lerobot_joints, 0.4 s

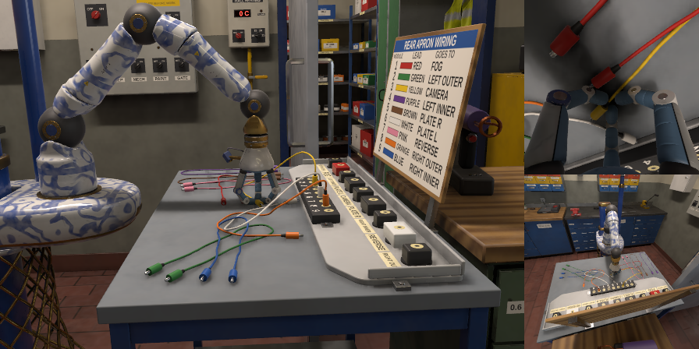R joints 9 38 3 96 -2 46 -31, 549 -56 849, -1 1 -100, 90 44 0, 13, tips 0 -14 132, 12 7 132, -13 7 132. Torso joints 494. Base. Camera 518 -1267 1203, 3 97 -22, 100 -4 -3
{"j1.pos": 8.8, "j2.pos": 37.9, "j3.pos": 2.9, "j4.pos": 96.1, "j5.pos": -2.0, "j6.pos": 46.5, "j7.pos": -30.9, "grip.pos": 9, "thumb_x.pos": 0.0, "thumb_y.pos": -14.3, "thumb_z.pos": 132.3, "index_x.pos": 11.9, "index_y.pos": 7.0, "index_z.pos": 132.3, "middle_x.pos": -12.6, "middle_y.pos": 7.4, "middle_z.pos": 132.2, "t1.pos": 494.4, "forward.pos": 0.0, "left.pos": 0.0, "turn_left.pos": 0.0}

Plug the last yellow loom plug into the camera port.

{"j1.pos": 8.8, "j2.pos": 38.1, "j3.pos": 2.9, "j4.pos": 96.1, "j5.pos": -2.0, "j6.pos": 46.4, "j7.pos": -30.7, "grip.pos": 7, "thumb_x.pos": 0.0, "thumb_y.pos": -16.8, "thumb_z.pos": 132.2, "index_x.pos": 5.8, "index_y.pos": 3.4, "index_z.pos": 132.7, "middle_x.pos": -13.9, "middle_y.pos": 7.5, "middle_z.pos": 132.1, "t1.pos": 494.2, "forward.pos": -0.1, "left.pos": 0.0, "turn_left.pos": 0.0}
